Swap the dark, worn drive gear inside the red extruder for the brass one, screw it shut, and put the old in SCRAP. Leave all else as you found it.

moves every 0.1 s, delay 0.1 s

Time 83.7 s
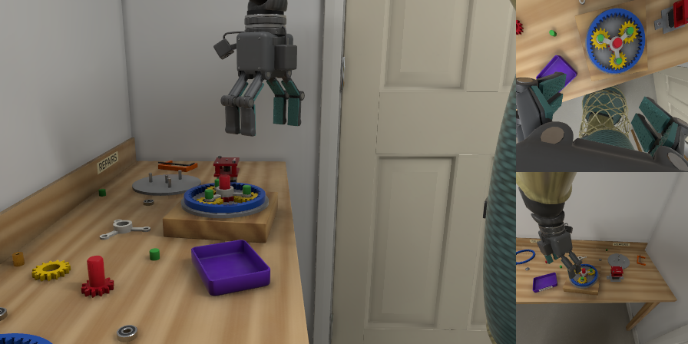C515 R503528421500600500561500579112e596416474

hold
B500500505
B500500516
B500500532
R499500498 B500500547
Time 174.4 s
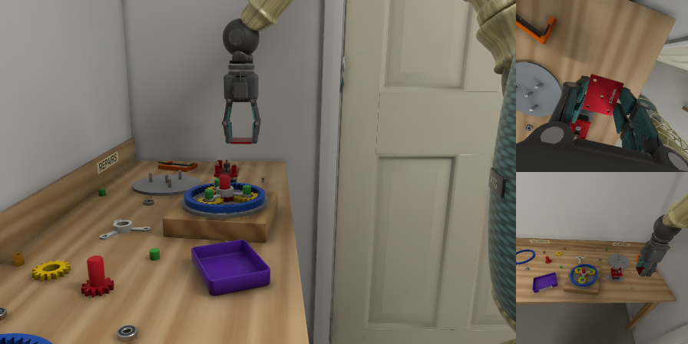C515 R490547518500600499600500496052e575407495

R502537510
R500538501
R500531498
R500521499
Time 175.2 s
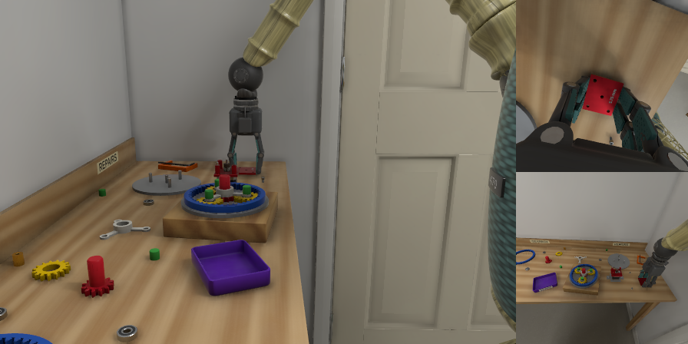C515 R492569525500600500600500496052e565417502

R500501500
hold
hold
R500500500
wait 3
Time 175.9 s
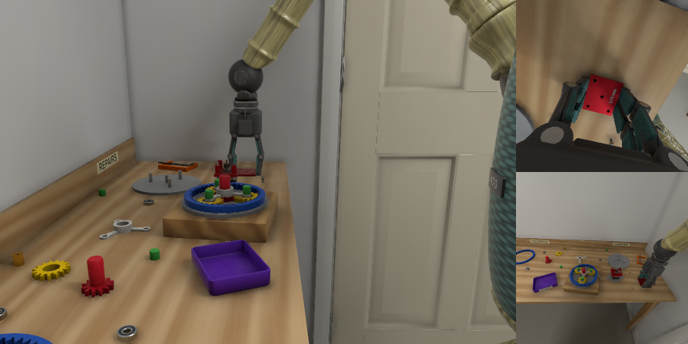C515 R492569525500600500600500496052e564417502

R500500500500500500512
hold
hold
hold
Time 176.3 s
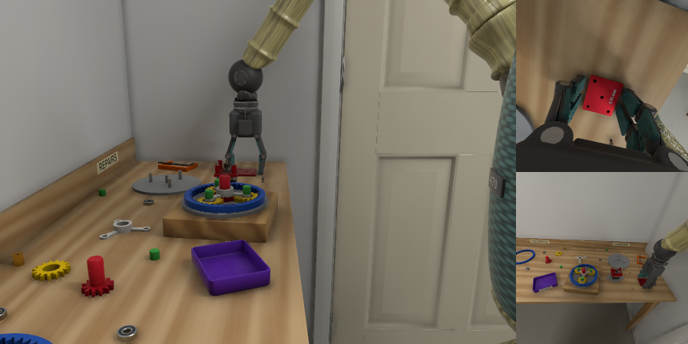C515 R492569525500600500600500496064e564418502

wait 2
R500497499
R500495499
R500490499
R500486499
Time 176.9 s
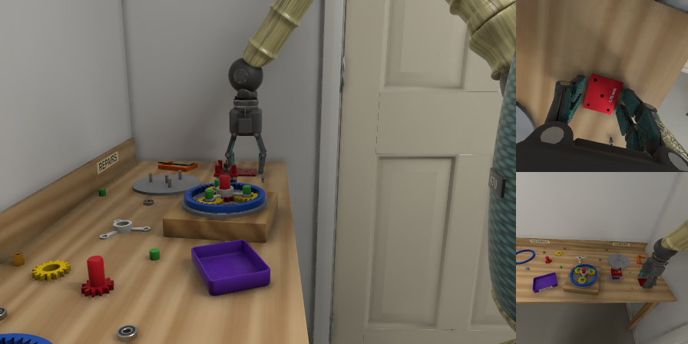C515 R492568525500600500600500496064e565417502

R500490499
hold
R500500500
hold
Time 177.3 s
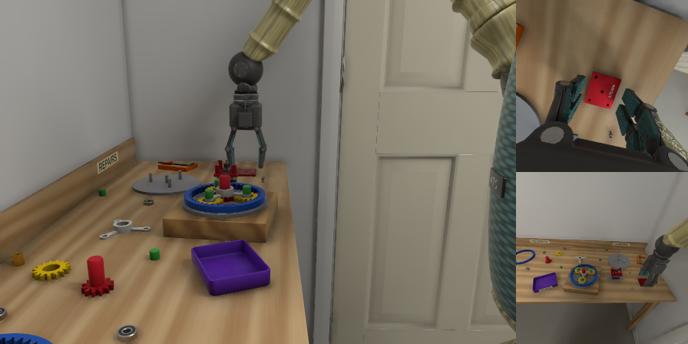C515 R492565525500600500600500496064e567415501

hold
hold
R500490500500500500460
R500478499500500500460
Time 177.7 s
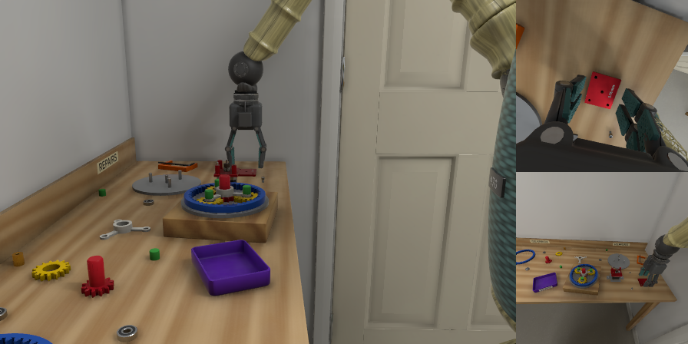C515 R492564525500600500600500496064e567415501

R500463497500501500460e519483491
R499455491500505500479e521480484
R495465476500515500500e507480469
R492481461500525500500e490483455
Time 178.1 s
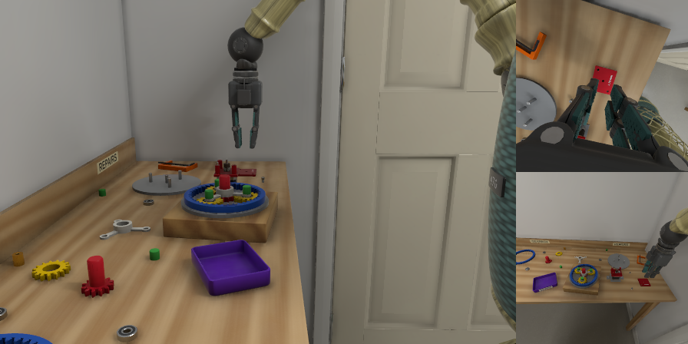C515 R492549522499600500599501490021e574408497

R490494453500530499500e481486448
R491499451500531499500e479490446
R492500452500531500500e480493446
R492500453500530500500e483495448
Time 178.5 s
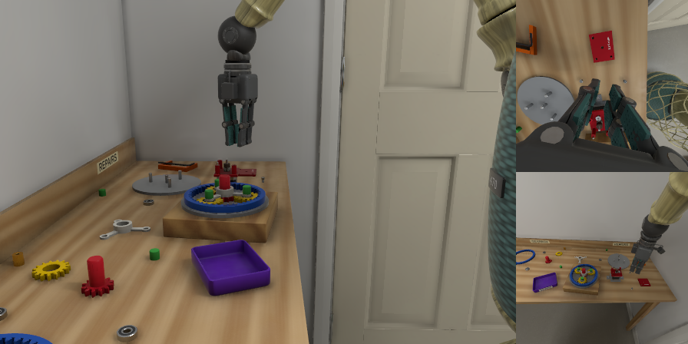C515 R488546503500600500586500448020e568402475

R492500458499526500500e486497454
R494501466499521500500e489499463
R496504479500514500500e492501478
R498506490500507500500e494502491
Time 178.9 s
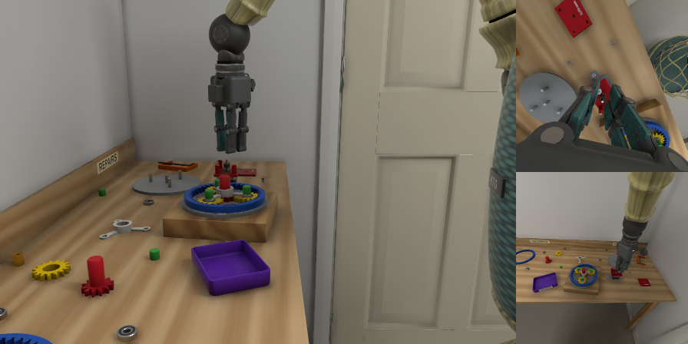C515 R485546486500600501562500421020e561401455

R499505496e497502498
Re499500501
hold
hold
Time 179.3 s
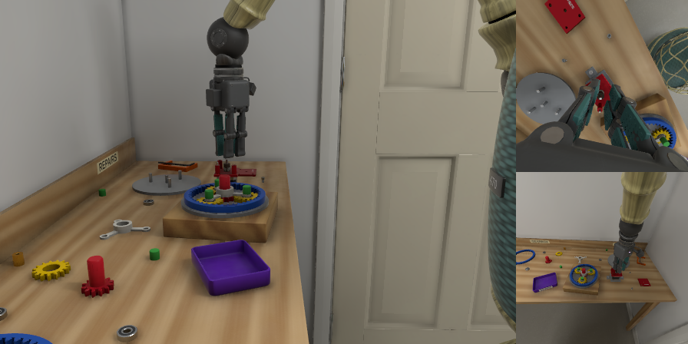C515 R484548484500600500559500419020e559402452

hold
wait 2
R500499501
hold
hold
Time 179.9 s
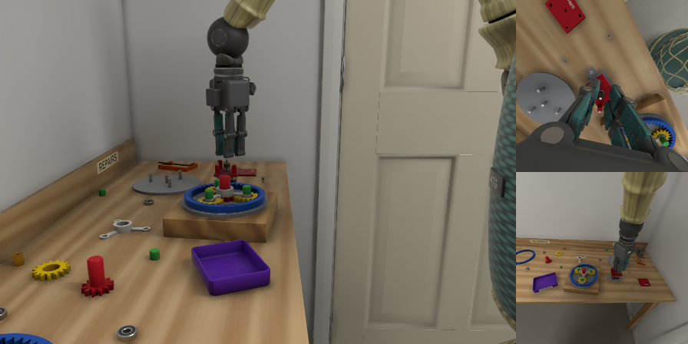C515 R484548485500600500559500419020e559401452

hold
hold
R500502499
R501504499
R501505499
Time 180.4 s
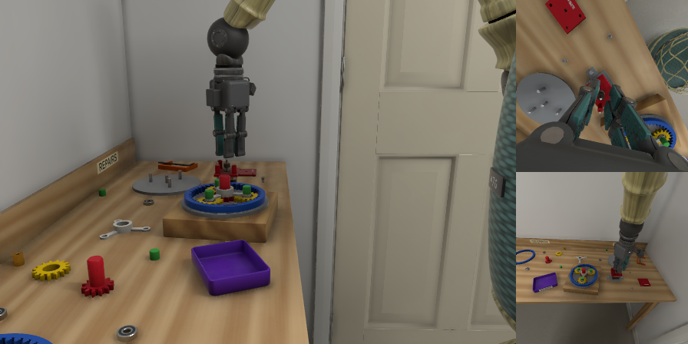C515 R484549485500600500559500419020e559401452

R500505500
R500505500
R500505500
R500504499
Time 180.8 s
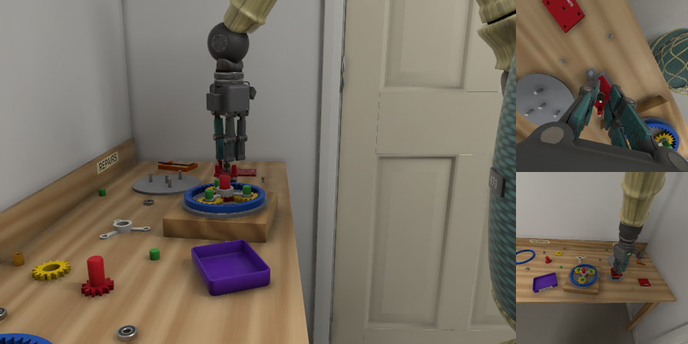C515 R484551485500600500559500419020e558402453

R500504499
R500505500
R500505500
R500505500
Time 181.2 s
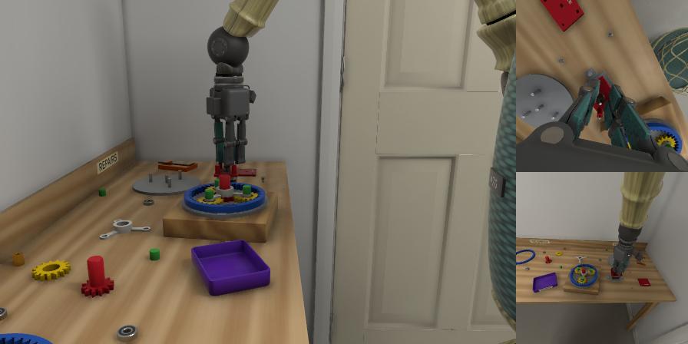C515 R484553485500600500559500419020e556404453

R500504499
hold
hold
R501500500
hold
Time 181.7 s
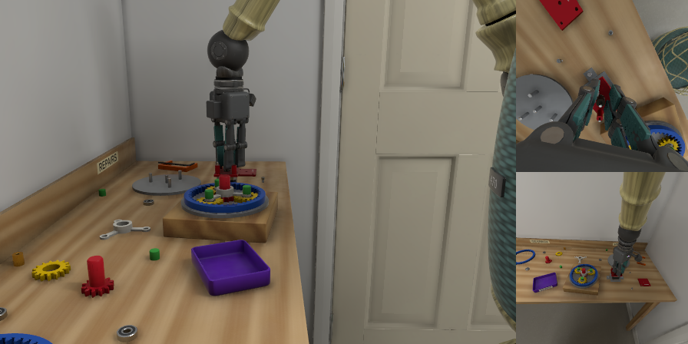C515 R484554484500600500559500419020e555404454

R500500500
hold
R500500500500501500480
hold
hold
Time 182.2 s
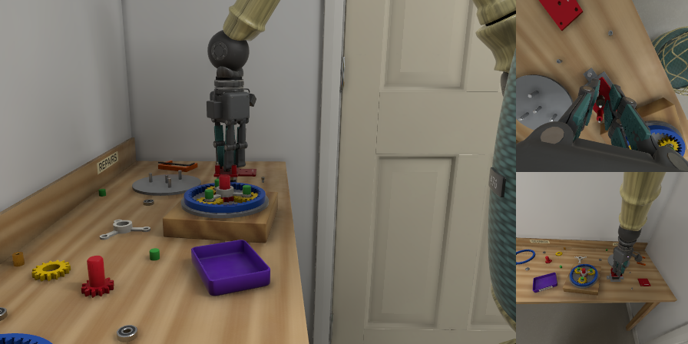C515 R484555485500600500559500419020e555404454

hold
hold
hold
R500493500
R500486500
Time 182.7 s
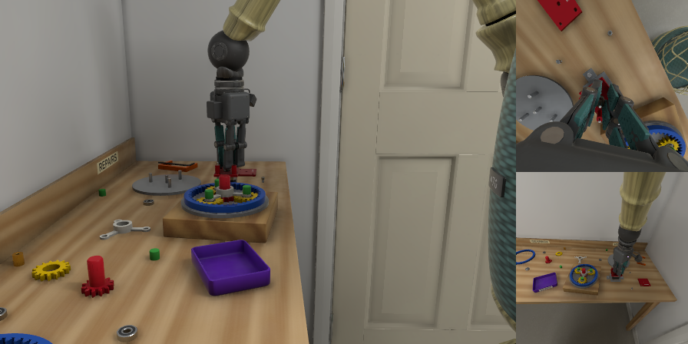C515 R485555485500600500558500419013e555404454

R500481500500500501500
R498480498
R490483491
R479486483500499500500
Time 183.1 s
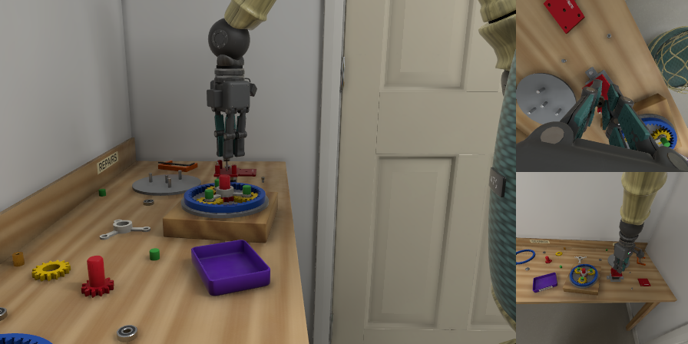C515 R484547484499600500558500419013e560401450

R469492474e488506485
R463497468500499500500e482511484
R460500466500498500500
R460500466
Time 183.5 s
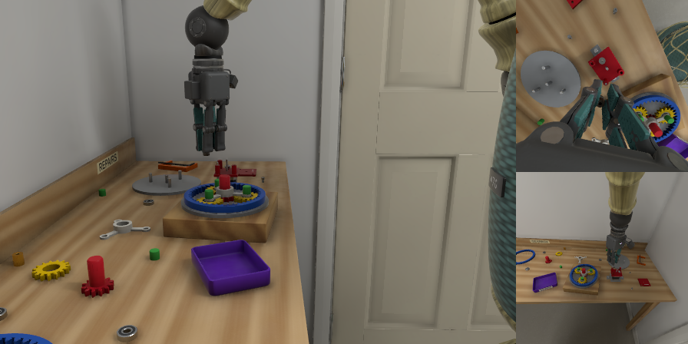C515 R472544474500600500559500419013e555403445

R459500465
R460500466499499501500
R460503467500498501500
R463508469e477519487
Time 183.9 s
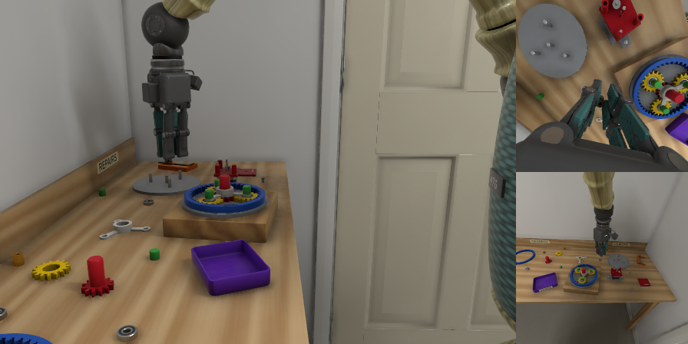C515 R453544458500600500561500421013e543412433

R475522478
R486535488
R495539496
R499535500
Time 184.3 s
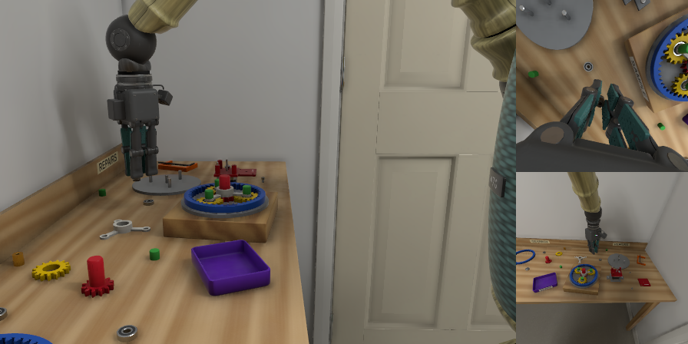C515 R443553450500600500562500421013e535419431

R501526500
R501518500
R501511500
R500507500
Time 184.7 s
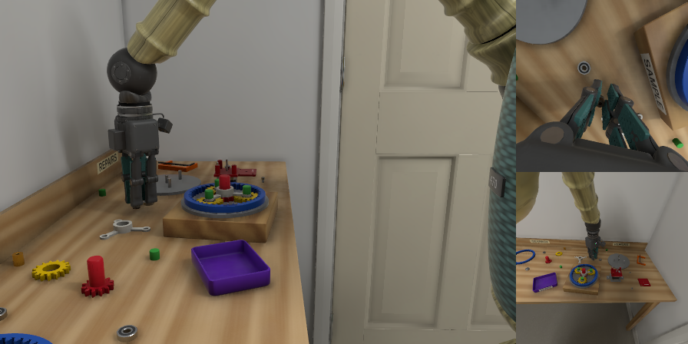C515 R443565450500600500562500421013e530425432

R500504500
hold
hold
hold
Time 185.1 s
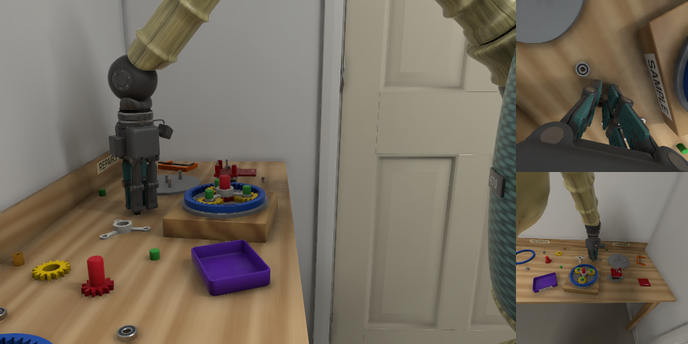C515 R443567450500600500562500421013e529426432

R500499500500500500513
hold
hold
hold
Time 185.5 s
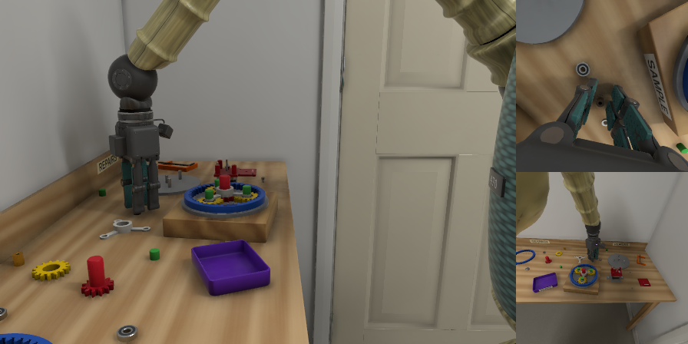C515 R443567450500600500562500421027e529426432

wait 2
R500490500
R500480497500496500500
R495475484500480499500
R490479470501463498500e505494507
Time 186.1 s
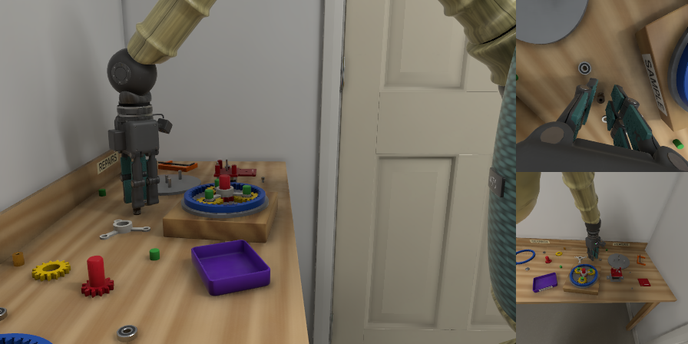C515 R443563449500600500564500423027e531424432

R485489461502451498500e499501508
R483496456502445499500e494506507
R483500454502443500500e492509506
R483500453502443501500e491510507
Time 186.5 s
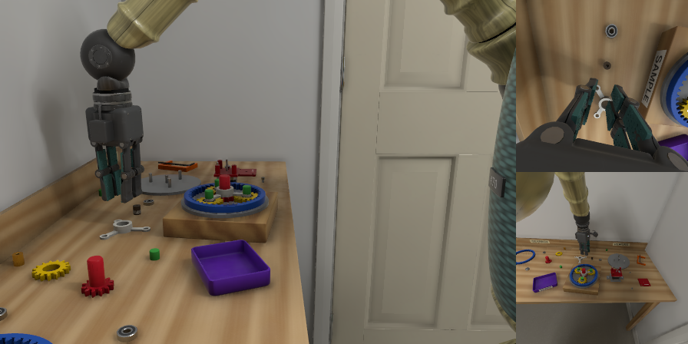C515 R437557434501600503598500480027e531424434

R483500454503443501500e490512508
R483500454502443501500
R483500454502443502500
R483500455501444502500
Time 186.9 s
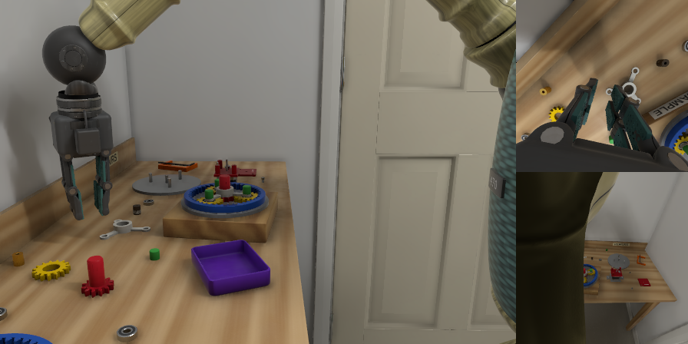C515 R430557414496600506579500561027e526429437

R484501460501451502500
R485504469500461502500e486519512
R488507482499477501500
R492508494499491501500
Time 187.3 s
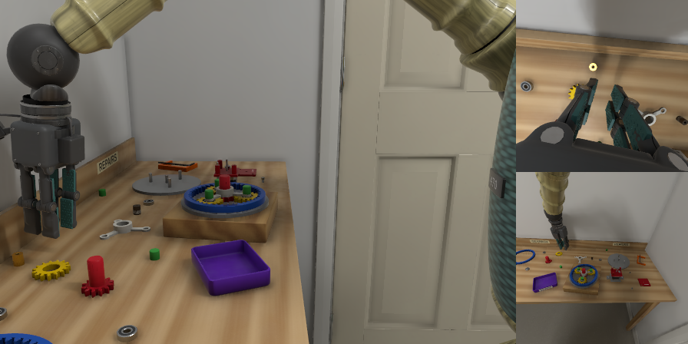C515 R422558396490599502514500599027e519438441

R496505499
R499502500
hold
hold
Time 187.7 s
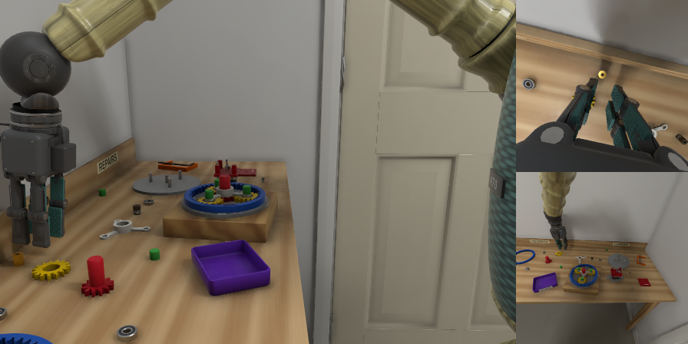C515 R420560395489599501510500599027e518439441

R494503497500504499500
R488507495500507498500
R487512495500507499500
R490512497500506500500
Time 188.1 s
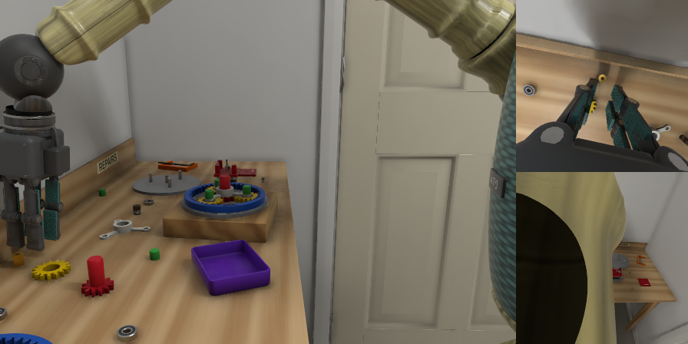C515 R418562394491600501516500599027e516442439

R496510498
R499508499500501500500
R500506500
hold
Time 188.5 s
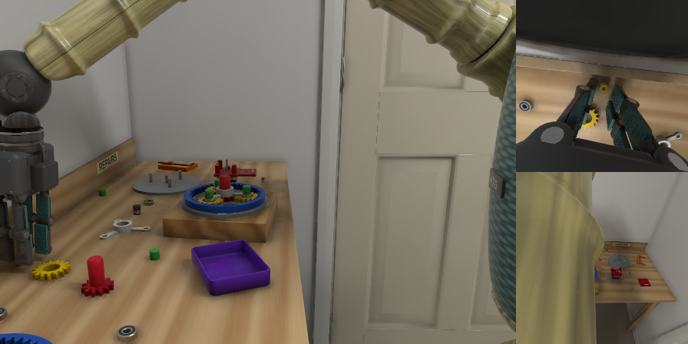C515 R415566393491600502521500598027e514447437

hold
hold
R500500500500500500474
hold
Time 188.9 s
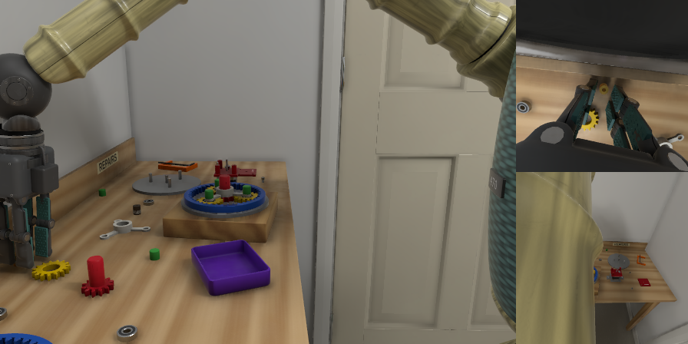C515 R415567393491600502521500598026e513447437

hold
hold
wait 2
R502490500
R503479500
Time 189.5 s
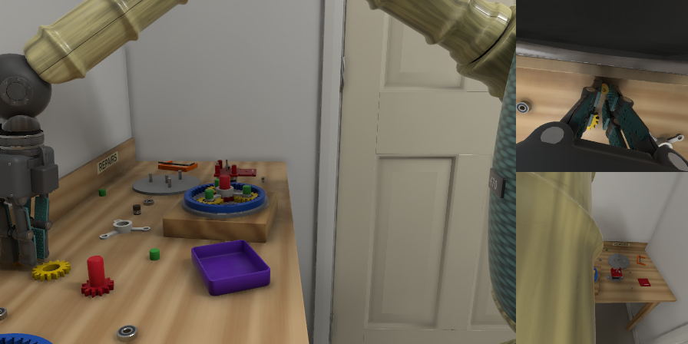C515 R415567393492600502521500598013e514446437

R504465500
R507457501e514477508
R512457508500497500500
R518462519500495499500
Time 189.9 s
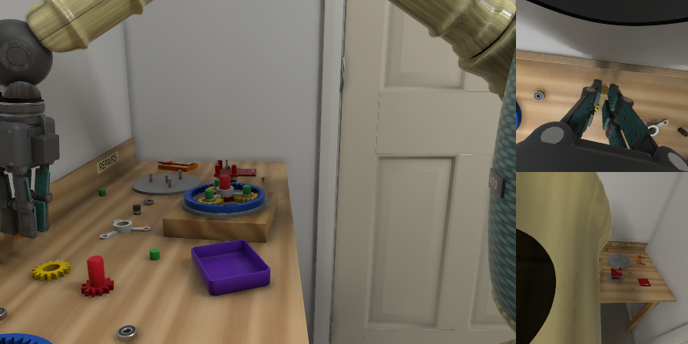C515 R417554393491600502521500598013e518439438

R526477532500492499500
R531491541500489499500
R533499546500487500500e523482547
R533500547500487499500e523486549
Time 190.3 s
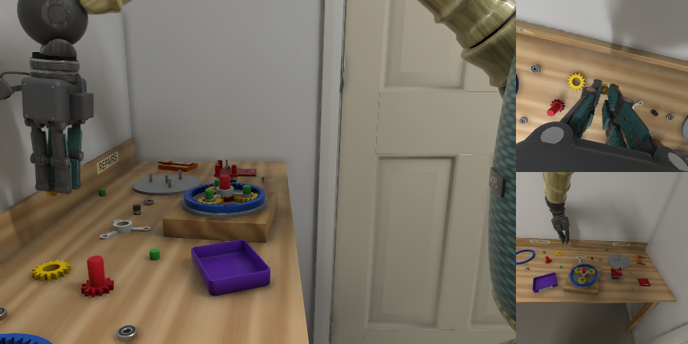C515 R429543408491600501507500600013e531426456

R534500546500488499500e524488547
R533500545500488499500e525489546
R534500546500487499500e527492546
R533500547501487499500e529494546
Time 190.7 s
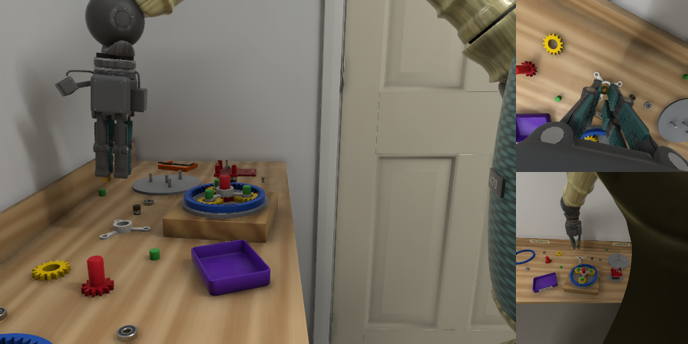C515 R442543426491600499490500600013e539422471

R533500546501488500500e529496545
R533500546500488500500
R533500546500488499500
R533500546501488499500
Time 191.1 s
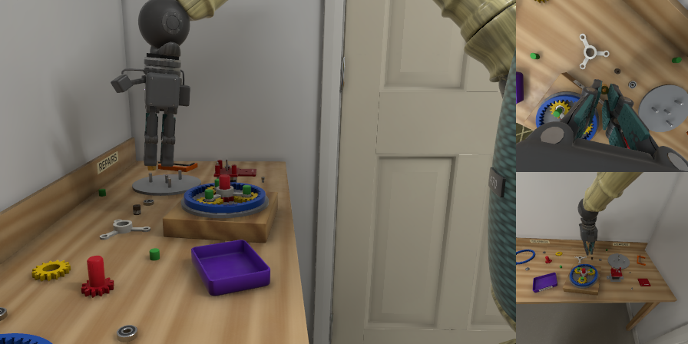C515 R456543446491600497472500596013e552419492

R533500545501487499500e536505544
R533499545500487499500e538509545
R532500544500488499500e538509541
R529500541501490500500e535509536
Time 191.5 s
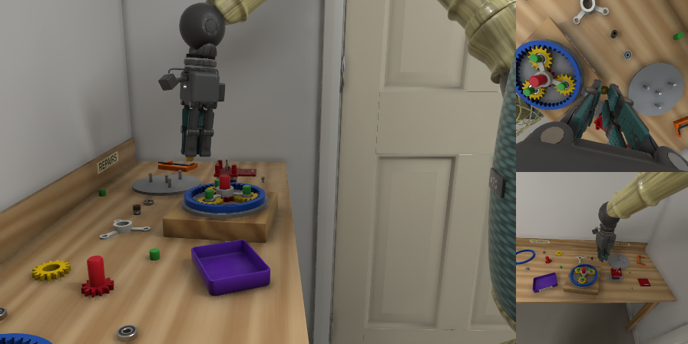C515 R470543465492600495454500589013e568422511

R524500533501491500500
R518501525501493499500
R510506515501496499500
R504508506
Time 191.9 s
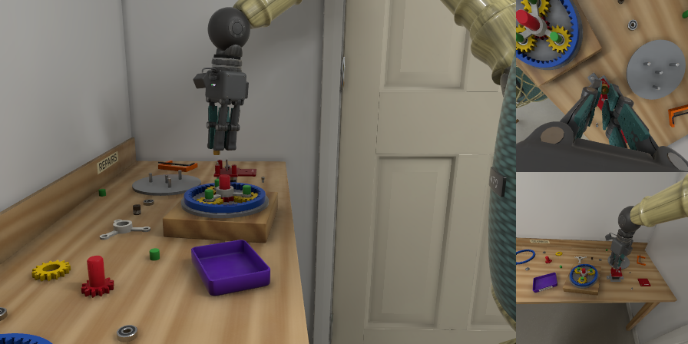C515 R482544481493600495442500581013e582426525

R501506501
hold
hold
hold
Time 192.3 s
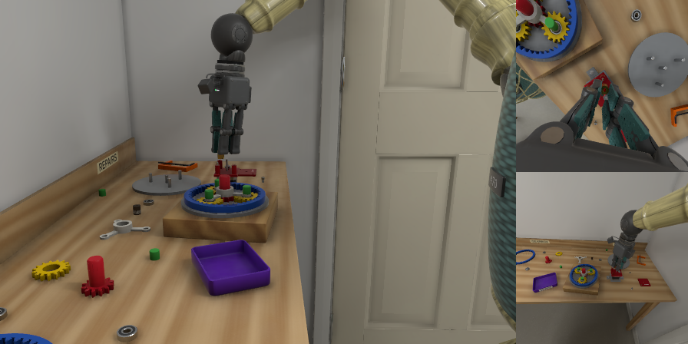C515 R482546482493600495441500581013e581426525

hold
R501500501500499500500
R502500502
R503500503500499500500
R503499503500498500500
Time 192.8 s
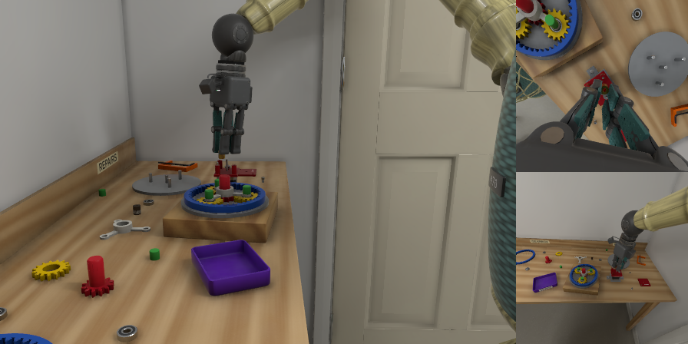C515 R483546483493600495441500580013e582426525

R503499503
R503500503500499500500
R503501503500499500500
R503500503500498500500
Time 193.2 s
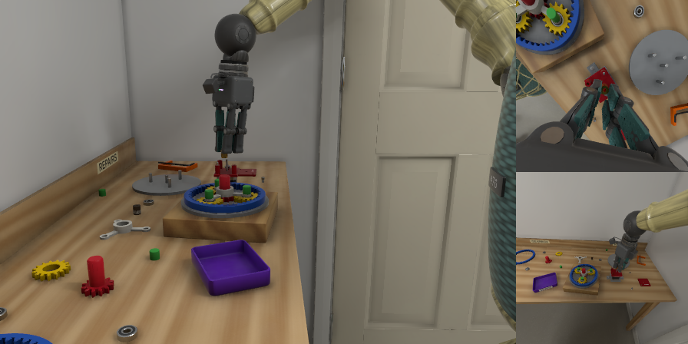C515 R484546484493600495439500579013e584427527

R502500502
R501501500
R500503499
R500505500
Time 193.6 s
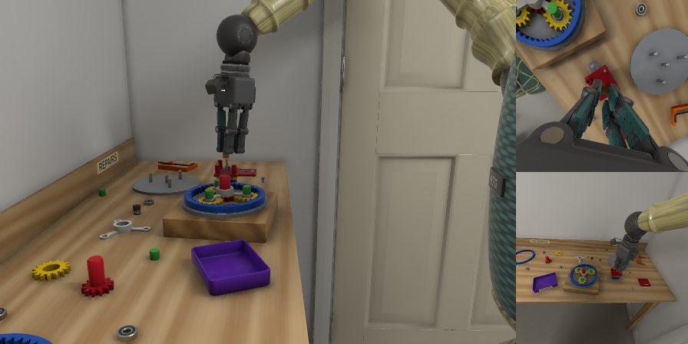C515 R485547485493600494438500578013e585427528

R500505500
R500500500
hold
hold
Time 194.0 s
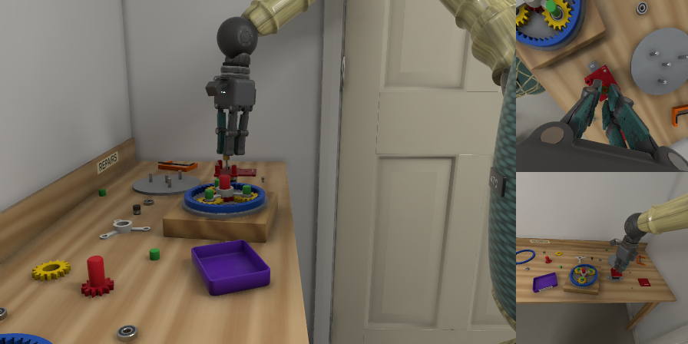C515 R485548485493600494438500578013e584428528

hold
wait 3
R501499500
hold
hold
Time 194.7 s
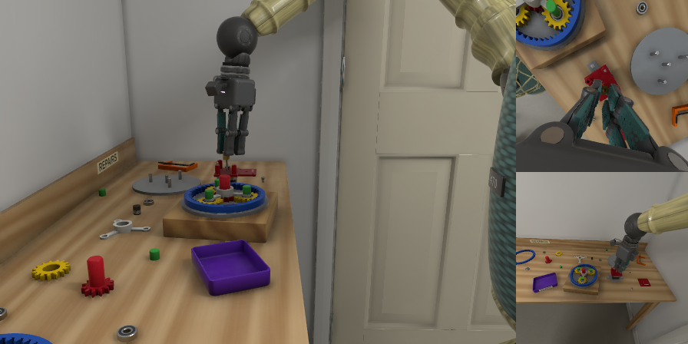C515 R485547485493600495438500578013e584427528

R501501500
R501503500
R500504499
R500505499
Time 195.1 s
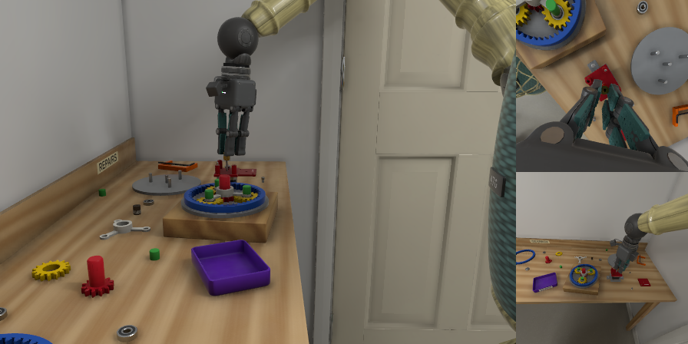C515 R485548485493600494438500578013e584428528

R500505500
R500505500
R500505499
R500504499
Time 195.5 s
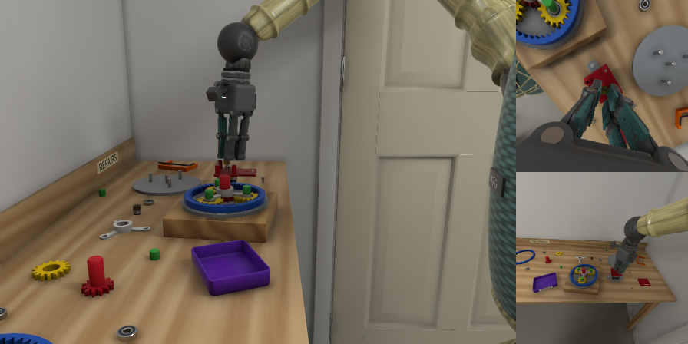C515 R485551485493600494438500578013e583428528

R500504500
R500505500
R500505500
R500505499
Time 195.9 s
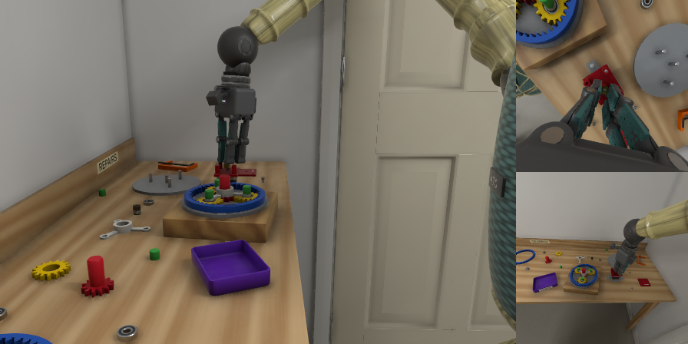C515 R485553485493600494438500578013e582429528

R500504499
R500503500
hold
hold
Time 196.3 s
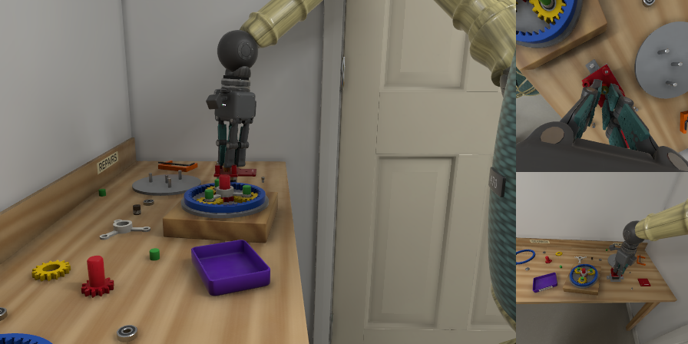C515 R485554485493600494438500578013e581429527

R500500499500500500510
R500500499500500500506
hold
hold
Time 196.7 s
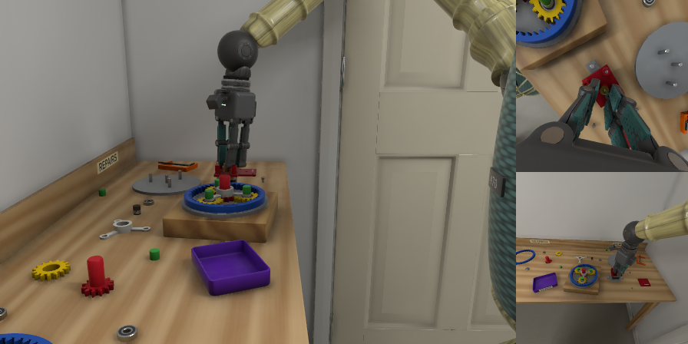C515 R485554485493600494438500578019e581429527

hold
hold
R501491500
R501483500
R500481499e510497502
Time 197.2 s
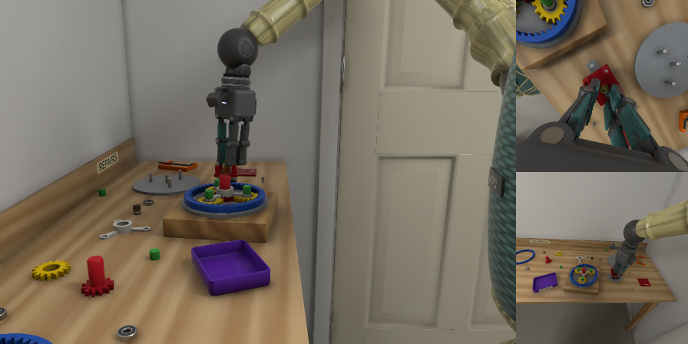C515 R485552485493600494438500578020e582428527

R500485499
R500492500
hold
hold
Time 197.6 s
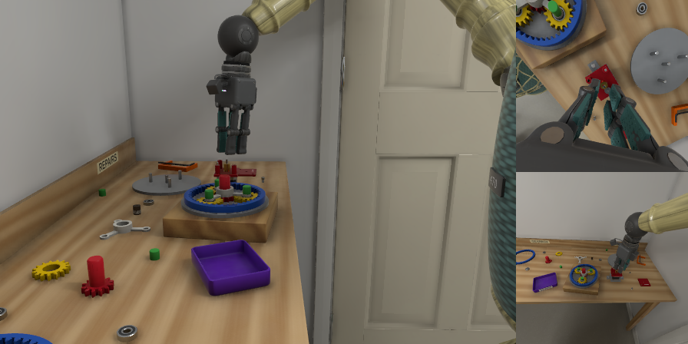C515 R485547485493600494438500578020e585427528

hold
R500495504500508500540
R501490510501517499540
R503491519501532499540e507481485
R505497527501546498523e504477478
